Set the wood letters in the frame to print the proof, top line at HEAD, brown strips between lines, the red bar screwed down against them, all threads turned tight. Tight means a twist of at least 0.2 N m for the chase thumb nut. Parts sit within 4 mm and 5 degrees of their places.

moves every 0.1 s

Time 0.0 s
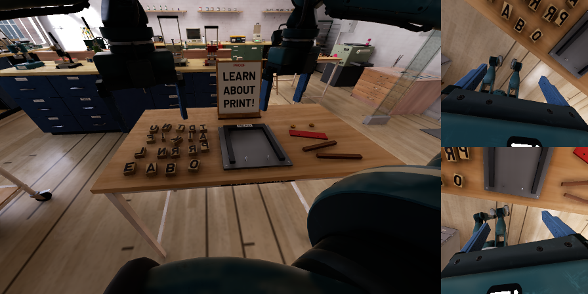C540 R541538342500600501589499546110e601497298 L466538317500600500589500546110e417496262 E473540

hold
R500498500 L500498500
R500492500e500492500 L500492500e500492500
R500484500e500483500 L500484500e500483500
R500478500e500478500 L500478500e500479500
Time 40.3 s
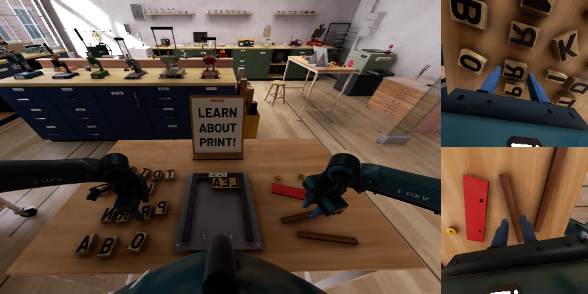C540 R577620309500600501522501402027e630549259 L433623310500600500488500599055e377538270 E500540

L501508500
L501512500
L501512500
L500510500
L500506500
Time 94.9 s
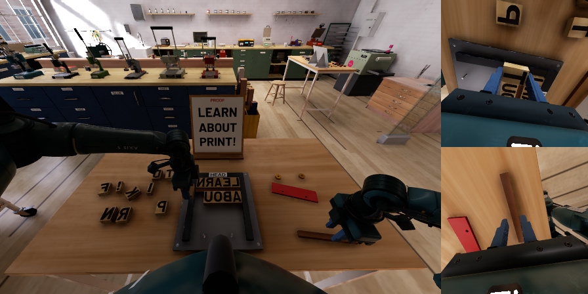C540 R586619292500600501488501401027e636542240 L473614323500600500501500600048e405537298 E500540

L523510486
L511509494
L504506498
hold
hold
hold
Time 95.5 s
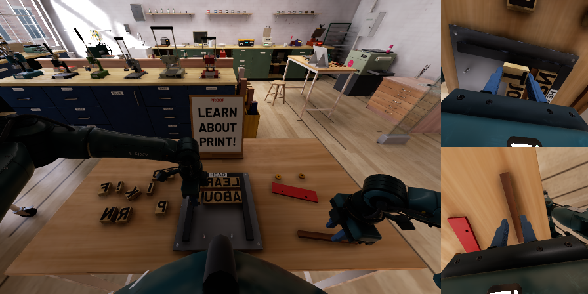C540 R586619292500600501489501401027e636542240 L478617320500600500499500600048e410539301 E500540

L500506500
L501511500
L503509500
L504504500
L504501500
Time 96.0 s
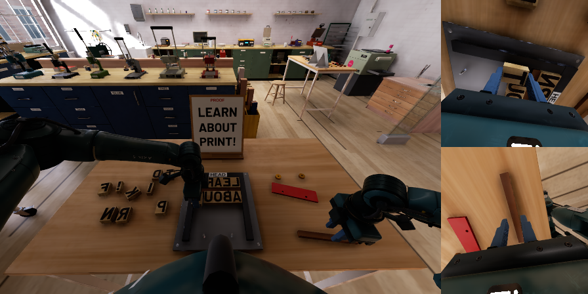C540 R586619292500600501488501401027e636542240 L479620320500600500499500600048e411541301 E500540

L503500500
L502500500
R499501500 L501501500
R499508500 L500503500
R500516499 L500506500
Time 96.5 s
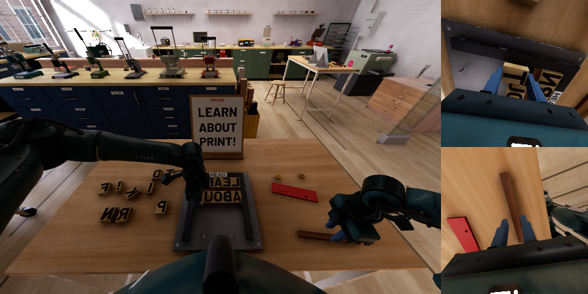C540 R586621292500600501488501401027e636542240 L480621320500600500499500600048e412542302 E500540

R500518500 L500508500
R500516500 L500509500
R500512500 L500507500
R500508500500500500484 L500505500500500500510
L500502500500500500507
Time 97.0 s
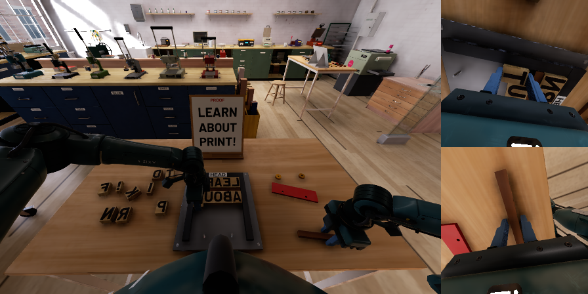C540 R586628292500600501489501401026e635545242 L480625320500600500499500600048e413544302 E500540

hold
hold
hold
L500497500
R500499500500500500494 L500494501
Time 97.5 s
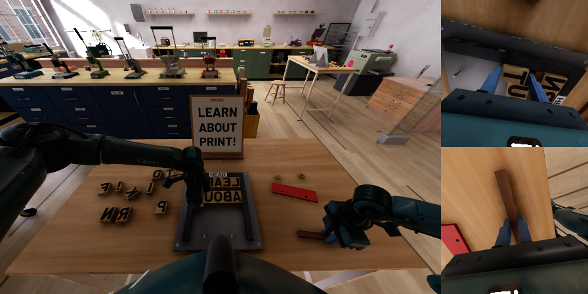C540 R586629292500600501489501401016e635545242 L480624320500600500499500600055e413544302 E500540

L500495505
R500498500 L500498509
R500497500 L500500510
R500497501 L500501508
R500497500 L500500505
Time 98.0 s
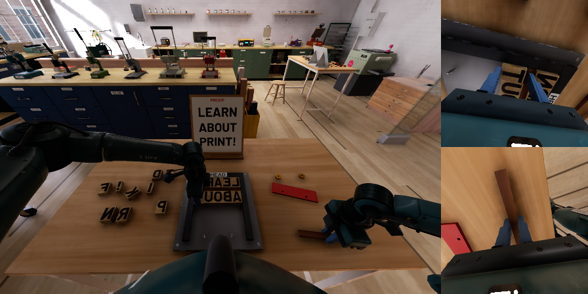C540 R586627292500600501489501401016e635544242 L480623324500600500499500600055e413543302 E500540

R500496500 L500499503
R500495500 L500495501
R500493500 L499491500
R497482501 L493490498
R491472502 L485490497500499500500
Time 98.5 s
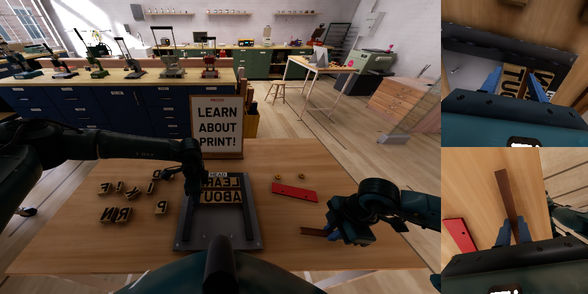C540 R586623292500600501489501401016e635543241 L479620324500600500499500600055e412542301 E500540

R477471505500499500500 L472492495
R462477509499498501500e494509532 L461495493500499500500
R450486512499498501500 L453497492500498500500
R444492514500498501500 L449498491500498500500
R441497514500497501500 L448500490500498500500e461494467
